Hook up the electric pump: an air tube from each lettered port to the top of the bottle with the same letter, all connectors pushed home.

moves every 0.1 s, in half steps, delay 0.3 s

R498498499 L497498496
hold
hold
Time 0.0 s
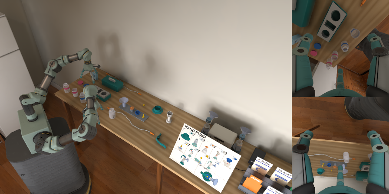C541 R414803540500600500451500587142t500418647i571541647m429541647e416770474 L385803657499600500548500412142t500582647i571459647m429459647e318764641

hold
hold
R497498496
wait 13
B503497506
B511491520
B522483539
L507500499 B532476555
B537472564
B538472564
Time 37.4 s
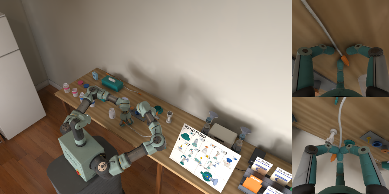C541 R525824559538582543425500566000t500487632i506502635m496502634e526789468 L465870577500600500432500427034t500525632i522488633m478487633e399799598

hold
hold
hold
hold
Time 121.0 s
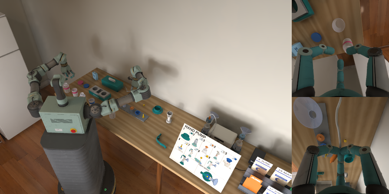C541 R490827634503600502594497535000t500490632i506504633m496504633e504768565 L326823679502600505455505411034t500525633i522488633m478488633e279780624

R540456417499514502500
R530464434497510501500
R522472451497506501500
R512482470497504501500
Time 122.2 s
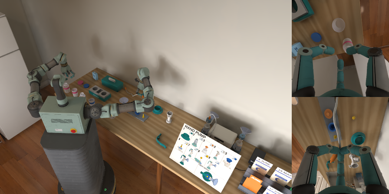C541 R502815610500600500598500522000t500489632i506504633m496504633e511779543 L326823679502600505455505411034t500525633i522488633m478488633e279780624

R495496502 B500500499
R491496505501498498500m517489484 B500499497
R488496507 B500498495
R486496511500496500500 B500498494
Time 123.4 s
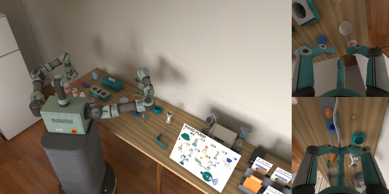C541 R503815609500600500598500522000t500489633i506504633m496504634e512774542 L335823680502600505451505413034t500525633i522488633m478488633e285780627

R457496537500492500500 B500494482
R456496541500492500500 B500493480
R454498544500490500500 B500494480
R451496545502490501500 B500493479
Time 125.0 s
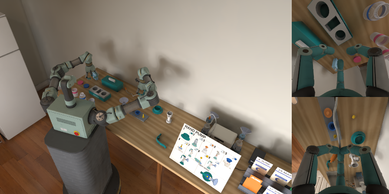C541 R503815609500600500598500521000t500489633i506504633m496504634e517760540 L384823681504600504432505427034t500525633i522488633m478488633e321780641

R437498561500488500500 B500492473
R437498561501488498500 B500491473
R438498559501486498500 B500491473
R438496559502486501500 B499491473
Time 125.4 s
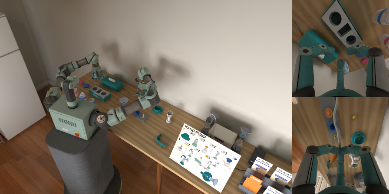C541 R503815609500600500598500522000t500489633i506504633m496504634e517758539 L398823678504600504427505432034t500525633i522488633m478488633e333780643

R440496555502488501500 B499492473
R440496555502488501500 B499492474
R440496555500488500500 B500492475
R442498554500488500500 B500492475
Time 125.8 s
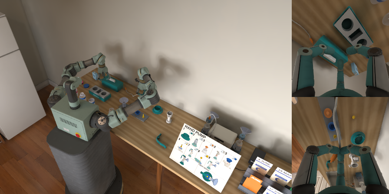C541 R503815609500600500598500522000t500489633i506504633m496504634e517757540 L413823675504600503422505438034t500525633i522488633m478488633e346780645

R444498555500488500500 B500492476
R446498552500488500500 B499492477
R448496548500490500500 B499492478
R449496546501490498500 B499493478
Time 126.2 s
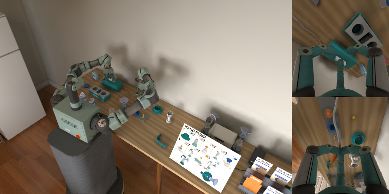C541 R502815610500600500598500522000t500489633i506504633m496504634e515756540 L427823671504600503418505444034t500525633i522488633m478488633e357780646

R450496543503490499500 B500493479
R452498543502490501500 B500494480
R456498541502490501500 B500494481
R461500539500492500500 B499494483
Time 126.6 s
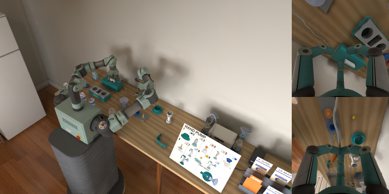C541 R502814609500600500598500522000t500489633i506504633m496504634e514756539 L438823666505600503414505449034t500525633i522488633m478488633e368780646

R463496535500492500500 B500494484
R465496532500492500500 B500495485
R466496528 B500496486
R469498527500494500500 B499496487
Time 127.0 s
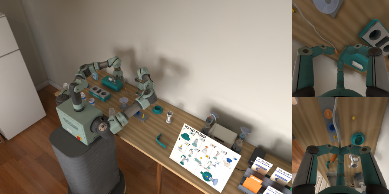C541 R502815610500600500597500522000t500489633i506504633m496504634e512756539 L448823663505600503412505453034t500525633i522488633m478488633e377780645

R473498524 B500496489
R477498520500494500500 B500497490
R481498515 B500497492
R482498514500496500500 B500498493
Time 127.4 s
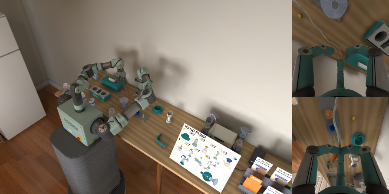C541 R502815610500600500598500522000t500489633i506504633m496504634e510756539 L455823659505600502410505457034t500525633i522488633m478488633e383780644

R484496510 B500498495
R490498506 B500499496
R492498503501498498500
R496498500
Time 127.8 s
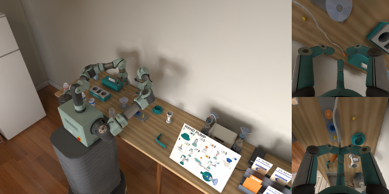C541 R502815610500600500597500522000t500489633i506504633m496504634e509756540 L459823657505600502409505459034t500525633i522488633m478488633e387780644

hold
hold
hold
hold
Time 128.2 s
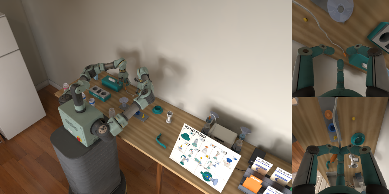C541 R501815611501600500597499523000t500489633i506504633m496504634e508756540 L460823657505600502409505459034t500525633i522488633m478488633e388780644

hold
R503496484 L500516509500498500500
R510494469 L503536526500496500500
R517492451 L506564543501494498500
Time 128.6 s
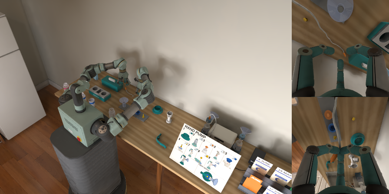C541 R501815611501600500597499523000t500489633i506504633m496504634e508756540 L460823657505600502409505459034t500525633i522488633m478488633e388780644

R523492440 L508578553501494498500
R526492433 L510590558501494498500
R527492431 L509592555503494499500
R524492436 L508588544503494499500
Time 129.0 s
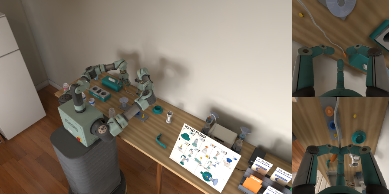C541 R503814606501600500597499523000t500489633i506504633m496504634e511755536 L460830662505600502410506457034t500525633i522488633m478488633e389783644

R520492445 L507578528
R513494460 L506560516
R510494471 L503542508
R504496482 L501524503
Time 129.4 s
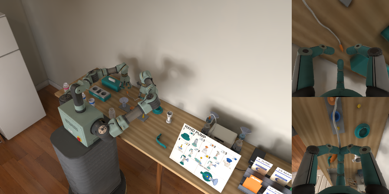C541 R507813595501600501597499523000t500489633i506504633m496504634e517754526 L462846671505600503411506454034t500525633i522488633m478488633e393791642

hold
hold
hold
hold
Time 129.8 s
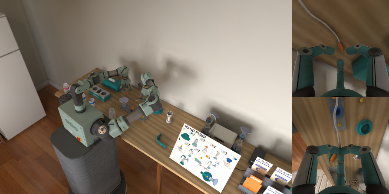C541 R509813591501600500597499523000t500489633i506504633m496504634e519753521 L463853673506600503412507454034t500525633i522488633m478488633e395797641

hold
hold
R499500497 L499494497
hold
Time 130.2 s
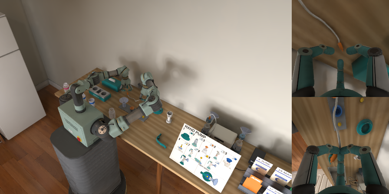C541 R509813591501600500597499523000t500489633i506504633m496504634e519753520 L463853673506600503412507454034t500525633i522488633m478488633e395797641

R500500496
hold
L497498496
hold
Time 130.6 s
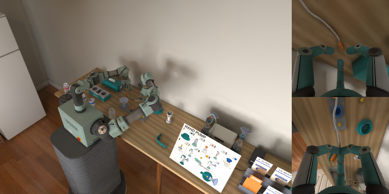C541 R509813591501600500597499523000t500489633i506504633m496504634e519753520 L463853673506600503412507454034t500525633i522488633m478488633e395797641

L497500496500502500500
L503516495498508504500
L509534491497516505500
L514556489496524507500
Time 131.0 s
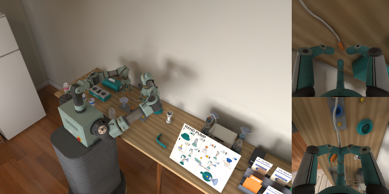C541 R510813590501600500597499523000t500489633i506504633m496504634e519753520 L463853672506600503412507454034t500525633i522488633m478488633e395797641

L514566489496524507500
L511564492497518505500
L504554493498510504500
L500536496
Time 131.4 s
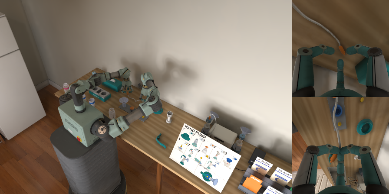C541 R510813590501600500597499523000t500489633i506504633m496504634e519753520 L465859672503600501408503462034t500525633i522488633m478488633e398799639

L495524496
L497512496
R498496499 L497504496
hold
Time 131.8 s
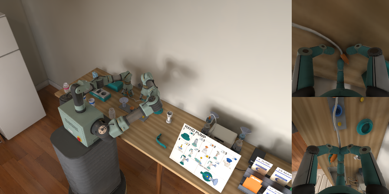C541 R510813590501600500597499523000t500489633i506504633m496504634e519753520 L466869671501600500405501468034t500525633i522488633m478488633e404803636

hold
Lm500499500
Lt500497500i496502500m504502500
Lt500496500
